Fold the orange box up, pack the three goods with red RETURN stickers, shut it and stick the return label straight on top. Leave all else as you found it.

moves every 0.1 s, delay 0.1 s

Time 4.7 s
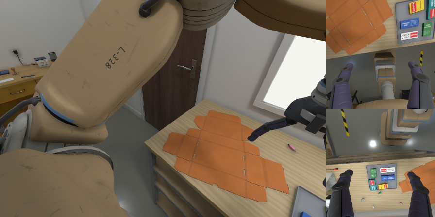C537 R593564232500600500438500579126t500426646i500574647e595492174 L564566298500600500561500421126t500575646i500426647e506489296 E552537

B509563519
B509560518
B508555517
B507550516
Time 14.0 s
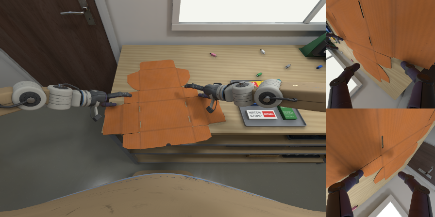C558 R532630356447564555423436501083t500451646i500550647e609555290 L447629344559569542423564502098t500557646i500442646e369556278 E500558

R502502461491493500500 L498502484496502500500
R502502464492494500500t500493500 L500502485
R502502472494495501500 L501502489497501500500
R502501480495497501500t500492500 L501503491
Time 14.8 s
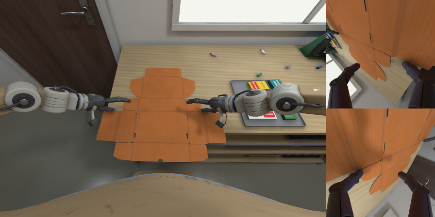C558 R533630336441571540423436501083t500450646i500550647e616551285 L446629337560571537423563502100t500559646i500442646e368555276 E500558

R501501497t500491499 L500502496t500507499
R501497499 L500498497
R501492503499500501500 L502492496
R504486510500501504500 L508486492500499498500
R506482516502503509500t500501500 L515484484502498498500t500498501
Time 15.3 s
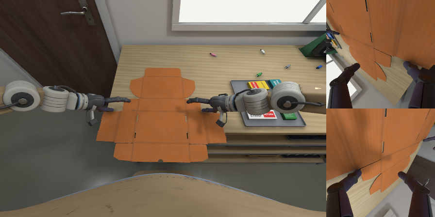C558 R533629337441571539424436501090t500444646i500550647e616550285 L447628337560571536423564502105t500564645i500442646e367554276 E500558

R510485520503506515500t500506500 L524487471503498498500t500494501
R514490522504508519500t500506501 L530491462503497498500t500494501
R517494524505509522500t500504500 L533494458503497497500
R517495524506509523500t500502500e498524490 L535495457504497497500t500498500
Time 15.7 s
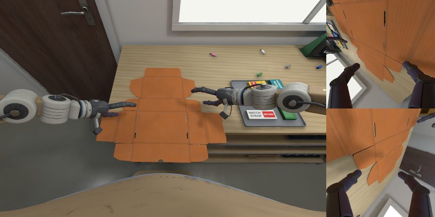C558 R537623346431556546438421504086t500447646i500550647e619552280 L456623325560568541425566501102t500561646i500442646e366556273 E500558

R518496524506510524500e492528493 L536495456505497497500
R517497523506510523500 L535497458504498497500
R515498520505509521500 L532503464503498498500e520540489
R513500516504507519500 L528510471502498498500
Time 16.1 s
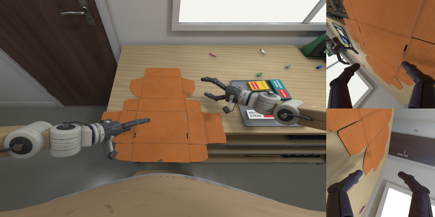C558 R544621357424527559469405503084t500449646i500550647e616564277 L471621308561564547427568502100t500558646i500442646e370568270 E500558

R508500511503505513500 L519515481
R503499505502504507500 L510515492
R500499502 L504513497501500500500
R497499501 L501510499
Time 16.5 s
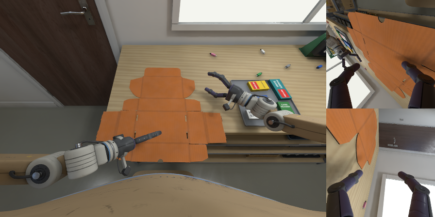C558 R548620363425509566489401501084t500449646i500550647e610574275 L480627299561562549428569501100t500558646i500442646e378582264 E500558

R488499503 L500507499
R479500507 L500505499t500501500
R469500511 L499503499
R461500514 Lt500502500
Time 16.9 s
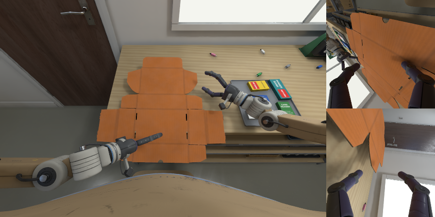C558 R544621365426508566490401501084t500449646i500550647e607575277 L480630299561562549428569502099t500558646i500442646e379583263 E500558

R460499514 L499498499
R464497512 L500496499t500503500
R476494508 L500492500
R487492504 L502488502t500504500
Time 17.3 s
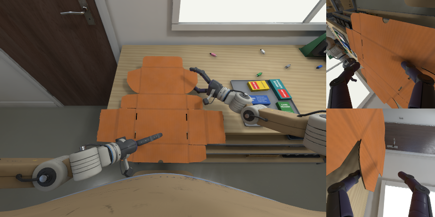C558 R528621371426508566490401501084t500449646i500550647e596579283 L481630299561562549428569502098t500557646i500442646e379583263 E500558

R495493500 L507484507t500502500
L513483513t500499500
R501498499 L521486521
L528491528
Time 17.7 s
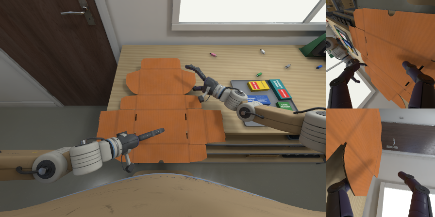C558 R524619372426508567490401501085t500449646i500550647e595578284 L483624302561562549428569502101t500560646i500442646e381582268 E500558

L527499527
Rt500501501 L522507521e523499521
R500497498501499500500 L513513512e515502509
R500494497500498500500 L505516504e508505500
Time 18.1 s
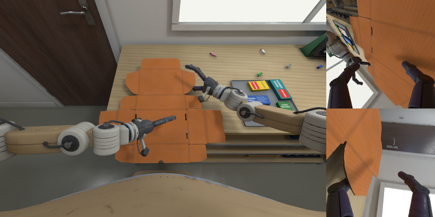C558 R524619372426508567490401501085t500449646i500550647e595578284 L494624314561562549428569502100t500559646i500442646e391581280 E500558

R500486493500493501500 L500515500e504505496
R501478489499488502500t500501500 L500514499e502505496
R502469483498482503500 L502511498t500507500e502505497
R503462477498477505500 L503509498t500511500e502504497
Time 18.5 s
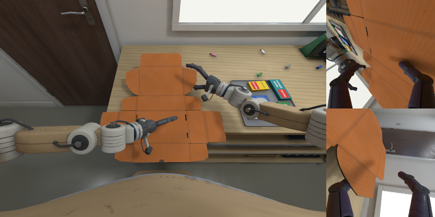C558 R525614370420507559491400500085t500448647i500550647e599574285 L496629316560562550427569502091t500550646i500442646e394582280 E500558

R503460470499475506500t500503500 L503508498t500514500e501503497
R503463464500476505500 Lt500517499
R502469458500476504500 Lt500519499
R500475454499477502500t500503499 Lt500520498
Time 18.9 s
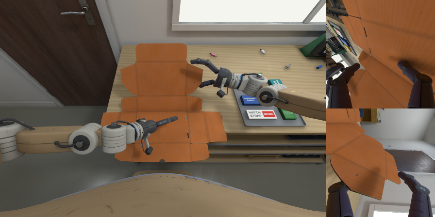C558 R525599357404502529498400500085t500448646i500550647e606565286 L496629316560563550427568502090t500549646i500442646e394582280 E500558

R499483451499479501500e510483501 Lt500522497
R499491449500482501500 Lt500523497
R499499449500486500500t500502500 Lt500524496
R499505453500491500500 Lt500526496
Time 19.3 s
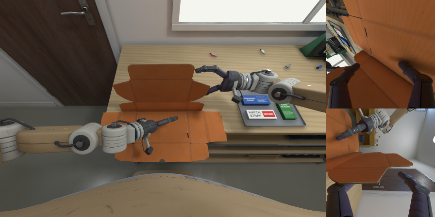C558 R525591336400500499500400500083t500450645i500550647e612557285 L496629316560563550427568502092t500551646i500442646e394582281 E500558

R499506464500494500500t500501501 Lt500527495
R499505477 Lt500527495
R499503488500498500500t500499501 L499510499499500498500t500528494
hold
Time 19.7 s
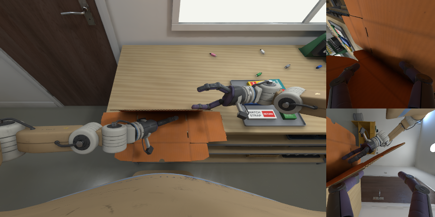C558 R524594320400500490500400500082t500451646i500550647e617555282 L496629316560562550427568502094t500553647i500442646e394582281 E500558

Rt500498500 L498511499t500528493
Lt500528493
Lt500529492
Rt500498500 Lt500530492
R498499500t500497499 Lt500530492
R498499501 Lt500530492
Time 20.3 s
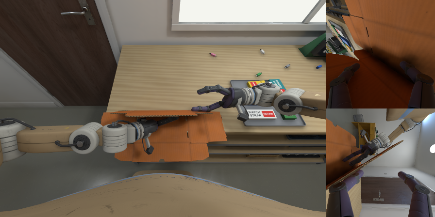C558 R524594319401500489500400500083t500450646i500550647e616556282 L496628316560562550427568502096t500555646i500442646e394582281 E500558

Lt500531492
hold
Lt500532491
hold
R500498503 Lt500532490
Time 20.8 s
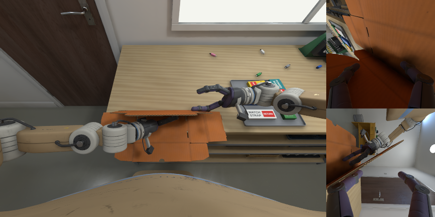C558 R524594320401500489500400500084t500449646i500550647e616556282 L496628316560562550427568502097t500556646i500442646e394582281 E500558

R502496510500500498500t500499500 Lt500533490
R506494520500501496500t500499501
R511491532500501495500 Lt500533490
R516492539500503494500 Lt500534490
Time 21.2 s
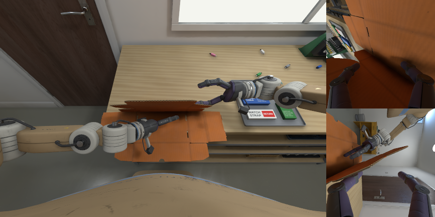C558 R526593326401504490496400500085t500448646i500550647e615554284 L496628316560562550427568502097t500556646i500442646e394582281 E500558

R520496541500505493500
R524501538501507492500 L497511498t500534489
R525506532501508492500 L499508499
R520510515501509493500 L501502499499501499500
